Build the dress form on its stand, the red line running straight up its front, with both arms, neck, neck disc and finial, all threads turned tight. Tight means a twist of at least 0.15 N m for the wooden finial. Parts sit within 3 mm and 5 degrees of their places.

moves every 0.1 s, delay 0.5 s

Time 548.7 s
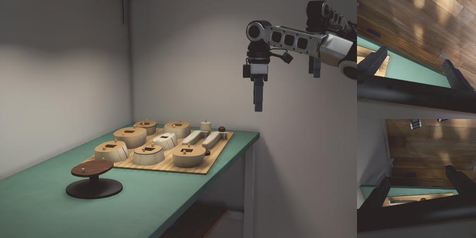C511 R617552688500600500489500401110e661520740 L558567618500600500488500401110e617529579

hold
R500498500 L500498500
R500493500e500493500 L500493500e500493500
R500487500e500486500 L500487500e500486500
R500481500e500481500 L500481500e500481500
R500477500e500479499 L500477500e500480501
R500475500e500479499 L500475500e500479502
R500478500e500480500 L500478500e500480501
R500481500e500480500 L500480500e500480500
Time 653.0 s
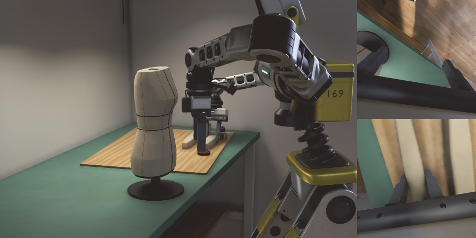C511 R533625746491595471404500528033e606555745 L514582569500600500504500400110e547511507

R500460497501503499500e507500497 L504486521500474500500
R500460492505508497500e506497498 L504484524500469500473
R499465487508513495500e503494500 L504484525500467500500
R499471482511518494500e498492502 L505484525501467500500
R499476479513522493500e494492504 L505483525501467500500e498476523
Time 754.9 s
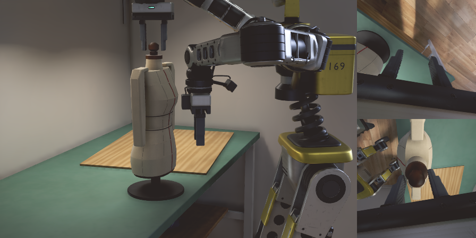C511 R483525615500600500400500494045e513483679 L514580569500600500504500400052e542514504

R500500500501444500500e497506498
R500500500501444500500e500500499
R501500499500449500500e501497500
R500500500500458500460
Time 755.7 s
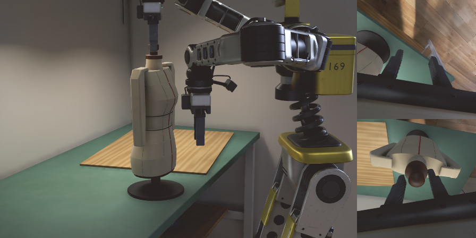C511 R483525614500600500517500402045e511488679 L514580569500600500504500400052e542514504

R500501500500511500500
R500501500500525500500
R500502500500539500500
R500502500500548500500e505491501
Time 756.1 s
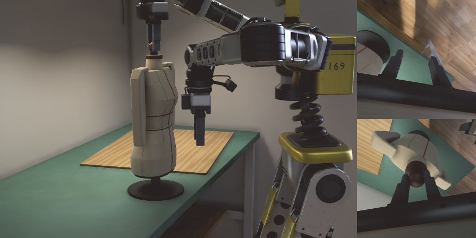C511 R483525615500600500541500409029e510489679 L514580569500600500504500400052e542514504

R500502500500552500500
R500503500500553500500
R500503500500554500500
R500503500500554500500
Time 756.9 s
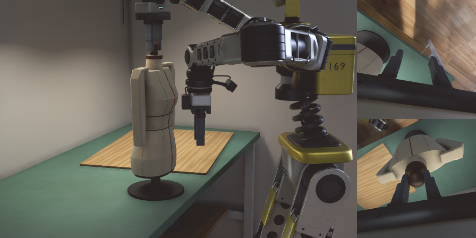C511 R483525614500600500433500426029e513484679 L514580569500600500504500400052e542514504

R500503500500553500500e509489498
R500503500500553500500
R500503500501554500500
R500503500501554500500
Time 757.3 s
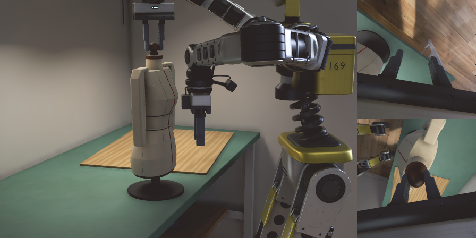C511 R483525614500600500400500498029e515480678 L514580569500600500504500400052e542514504

R500503501500553500500
R500504501500553500500e510488495
R500504500501548500500
R500504500501540500500
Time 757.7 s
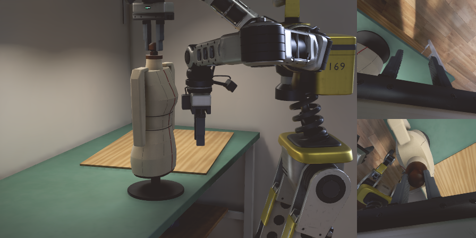C511 R483525614500600500430500571029e519475677 L514580569500600500504500400052e542514504

R500504500501537500500
R500504500501538500500
R500504500501539500500
R500504500500539500500
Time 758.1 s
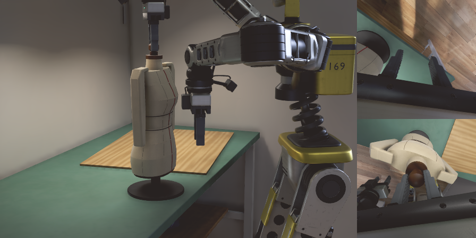C511 R483525614500600499500501600029e523470675 L514580569500600500504500400052e542514504

R500505500500539500500
R500506500500539499500
R500506500500539499500e503498496
R500506500501538499500e499501499
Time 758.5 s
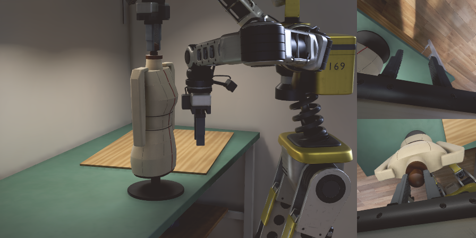C511 R483525614499600500555501584029e526468673 L514580569500600500504500400052e542514504

R500506500501538500500e499501499
R500506500500537500500
R500505500500528500500
R500504500500517499500
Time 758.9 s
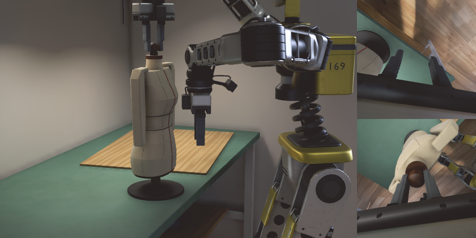C511 R483525614500600499592501540029e529466671 L514580569500600500504500400052e542514504

R500504500500508499500
hold
hold
R500500500500500500500
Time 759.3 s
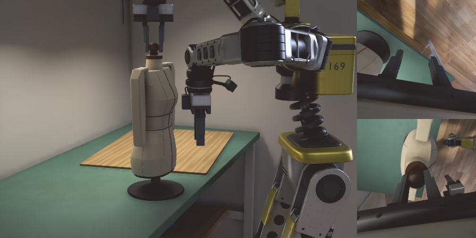C511 R483526614499600500600501491029e530465670 L514580569500600500504500400052e542514504

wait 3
R500500500500500500540
R500502500500500500540
R500503500501500500540
R500502500501500500511
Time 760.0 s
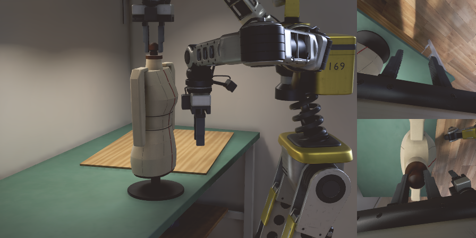C511 R483526614500600499599500484029e530465670 L514580569500600500504500400052e542514504

hold
hold
R500499500
hold
hold
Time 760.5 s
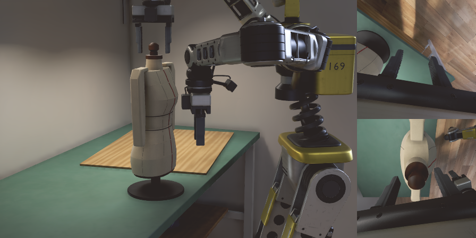C511 R483527614500600500599500484072e530465669 L514580569500600500504500400052e542514504

R500505500
R500512500
R500518501
R500521500
R500518500
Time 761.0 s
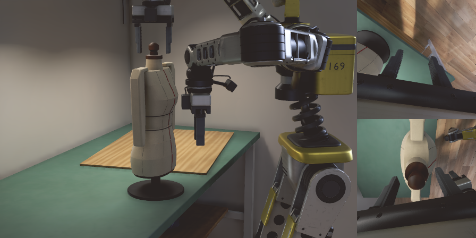C511 R483527614500600500599500484072e530465669 L514580569500600500504500400052e542514504

R500513500
R500507500
hold
hold
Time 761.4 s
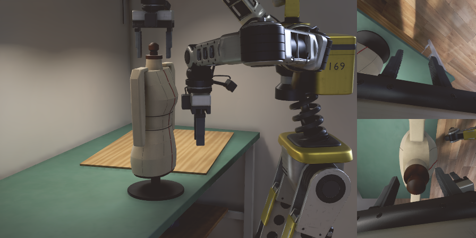C511 R483531614500600500599500484072e529466669 L514580569500600500504500400052e542514504

R500500500500500500460
R500500500500500500460
R500500500500500500460
R500500500500500500490
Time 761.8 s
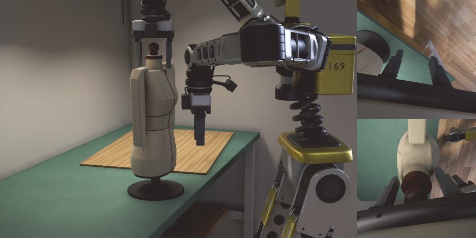C511 R483537615500600500599500484072e528467669 L514580569500600500504500400052e542514504

R500500500500500500490
R500500500500499500490
R500500500500497500500
R500500500500494500500
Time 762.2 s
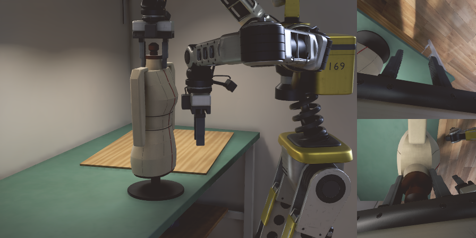C511 R483537615500600500599500484049e528467669 L514580569500600500504500400052e542514504

R500500500500493500500
R500500500500494500500
R500500500500496500500
R500500500500497500500
hold
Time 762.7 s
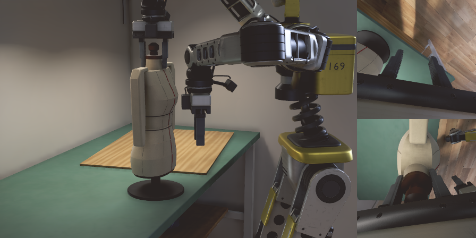C511 R483537615500600500599500489049e527467670 L514580569500600500504500400052e542514504

hold
R500500500500500500500
R500500500500501500500
R500500500500502500500
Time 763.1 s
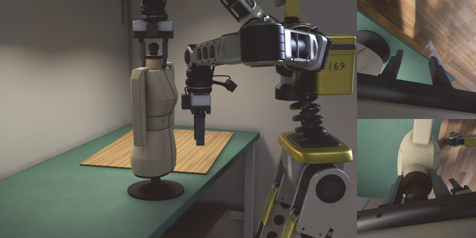C511 R483537615500600500600500495049e527467670 L514580569500600500504500400052e542514504

R500501500500503500500
hold
R500501500500502500523
hold
hold
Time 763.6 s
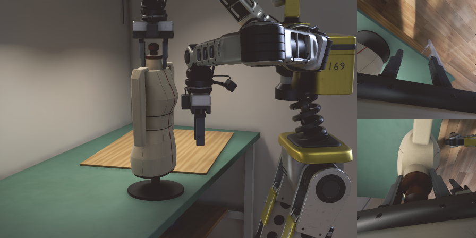C511 R483537615500600500600500495049e527467670 L514580569500600500504500400052e542514504

hold
R500498500
R500493500
R500487500
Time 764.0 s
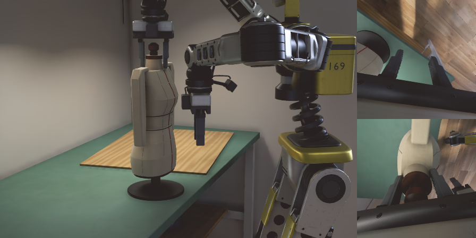C511 R483538615500600500600500492072e527467670 L514580569500600500504500400052e542514504

R500479500
R500472500
R501468500
R503468501
R510474507
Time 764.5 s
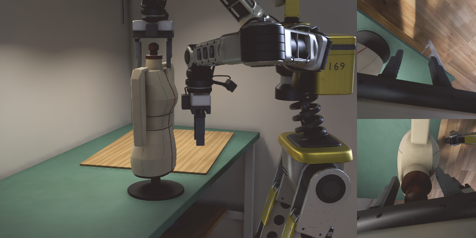C511 R483535614500600500600500492072e528467670 L514580569500600500504500400052e542514504

R519480513500500500538
R531487521
R540493527
R542496529
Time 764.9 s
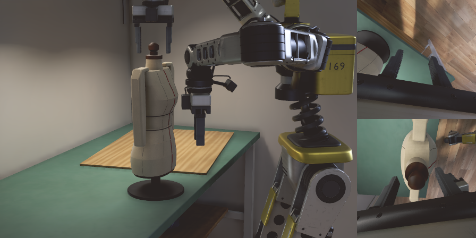C511 R483523615500600500600500492072e530464670 L514580569500600500504500400052e542514504

R539496527e521494539
R530497520
R518499513
R508499505
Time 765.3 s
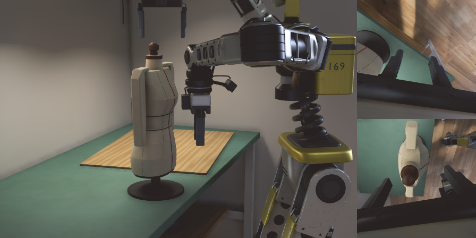C511 R494515622499600500600501492110e540457681 L514580569500600500504500400052e542514504

hold
R500500500
hold
hold
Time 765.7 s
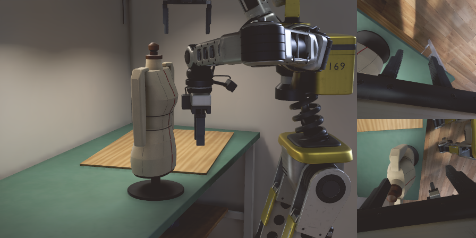C511 R509514632499600500600501492110e548455694 L514580569500600500504500400052e542514504

hold
hold
hold
hold
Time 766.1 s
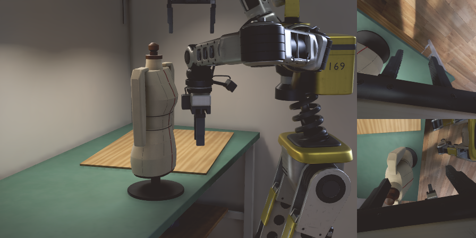C511 R510514633500600500600500492110e548455694 L514580569500600500504500400052e542514504

hold
hold
hold
hold
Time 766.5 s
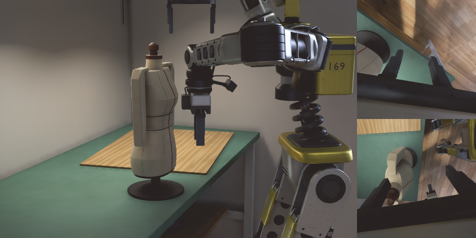C511 R510514633500600500600500492110e548455694 L514580569500600500504500400052e542514504

hold
hold
hold
hold
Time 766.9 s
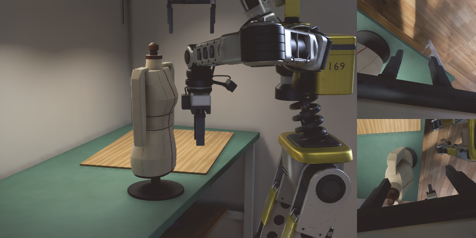C511 R510514633500600500600500492110e548455694 L514580569500600500504500400052e542514504

done
